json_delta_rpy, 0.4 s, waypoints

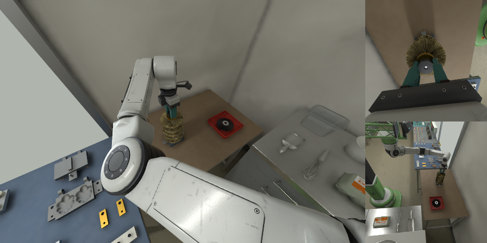R 891 -9 221, 0 0 -100, -100 -3 0, 34. Base. Head -31 50. Camera 508 155 649, 55 -33 -77, -52 -86 0

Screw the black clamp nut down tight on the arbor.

{"arm": {"position": {"x": 0.2, "y": 0.0, "z": -0.4}, "rotation": {"roll": 0.0, "pitch": 0.0, "yaw": -49.4}, "grip": 0.00}}
